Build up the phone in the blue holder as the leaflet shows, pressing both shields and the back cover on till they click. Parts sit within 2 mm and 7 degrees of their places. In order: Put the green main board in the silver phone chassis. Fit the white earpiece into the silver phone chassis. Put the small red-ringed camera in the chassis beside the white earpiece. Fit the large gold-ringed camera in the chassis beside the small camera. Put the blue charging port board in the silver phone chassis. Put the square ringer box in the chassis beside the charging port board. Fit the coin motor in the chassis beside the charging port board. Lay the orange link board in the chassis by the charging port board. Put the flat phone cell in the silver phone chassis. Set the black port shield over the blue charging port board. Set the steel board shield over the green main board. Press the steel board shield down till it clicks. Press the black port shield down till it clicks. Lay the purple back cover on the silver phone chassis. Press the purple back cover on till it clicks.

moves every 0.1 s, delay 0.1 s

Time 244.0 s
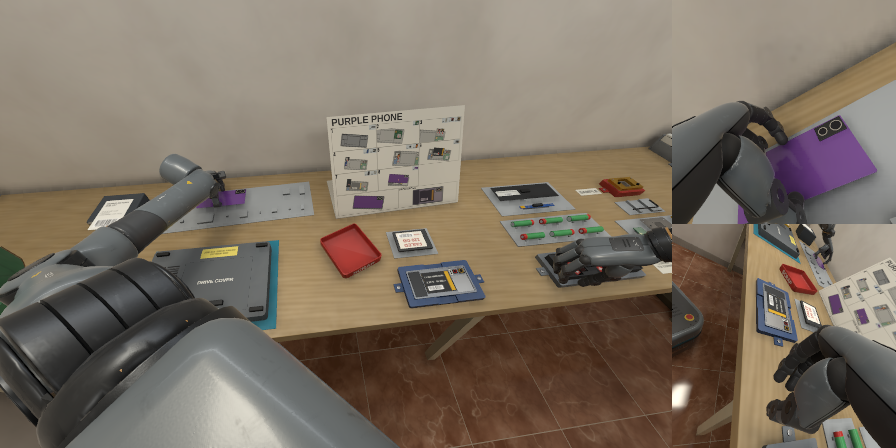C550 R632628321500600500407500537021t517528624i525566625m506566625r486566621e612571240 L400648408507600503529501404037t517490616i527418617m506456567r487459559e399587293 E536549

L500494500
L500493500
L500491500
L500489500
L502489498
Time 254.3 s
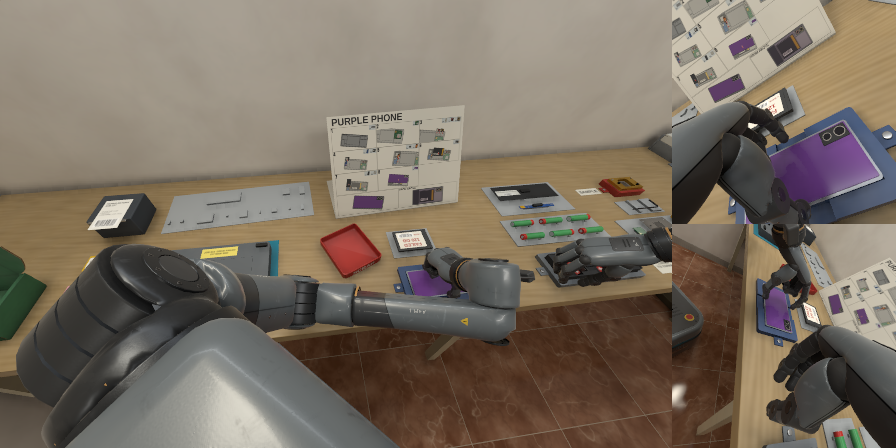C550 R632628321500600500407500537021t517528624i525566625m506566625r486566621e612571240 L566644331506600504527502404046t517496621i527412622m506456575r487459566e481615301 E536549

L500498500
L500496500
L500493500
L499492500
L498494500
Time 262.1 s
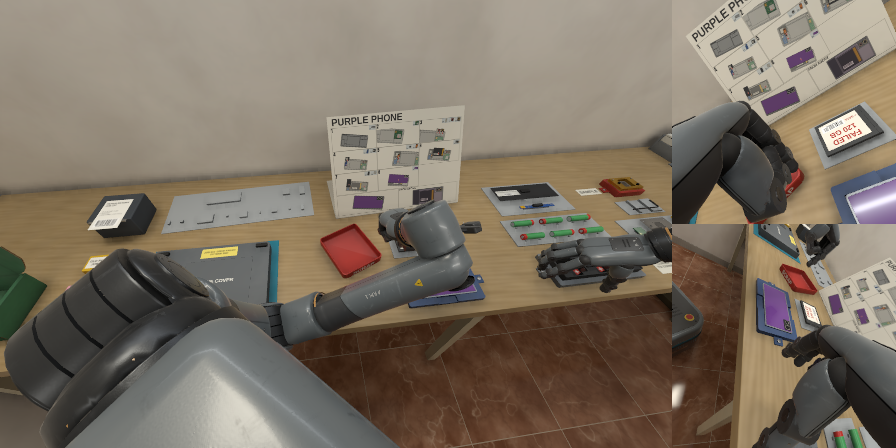C550 R632628321500600500407500537096t517487622i529606623m506607624r482607621e612571240 L537623341506600503527502404000t523456581i523453623m506456575r487460567e468622289 E536549

hold
hold
hold
hold
hold
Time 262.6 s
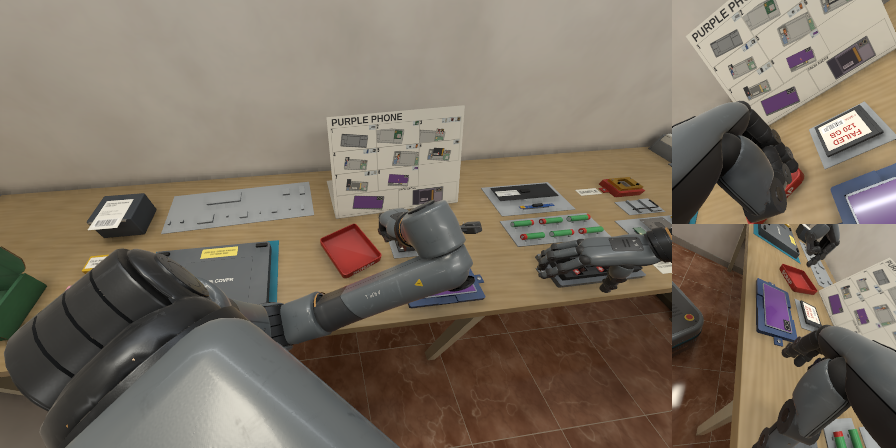C550 R632628321500600500407500537096t517487622i529606623m506607624r482607621e612571240 L537623341506600504527502404000t523456581i523453623m506456575r487460567e468622289 E536549

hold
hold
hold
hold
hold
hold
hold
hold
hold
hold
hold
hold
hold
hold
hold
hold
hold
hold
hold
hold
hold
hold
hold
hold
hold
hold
L500500500
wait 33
done
